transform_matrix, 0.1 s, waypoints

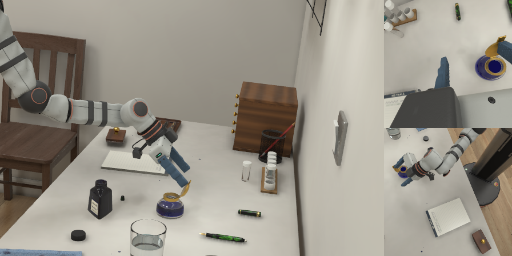R 536 -460 95, 54 -46 -71, -64 -77 0, 96. Camera -449 -1694 718, 60 74 -30, 79 -60 9
matrix: 0.544 -0.642 0.540 0.536 -0.451 -0.766 -0.457 -0.460 0.707 0.005 -0.707 0.095; gripper: 0.096

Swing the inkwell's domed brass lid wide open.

matrix: 0.543 -0.643 0.540 0.520 -0.452 -0.766 -0.458 -0.448 0.708 0.005 -0.706 0.115
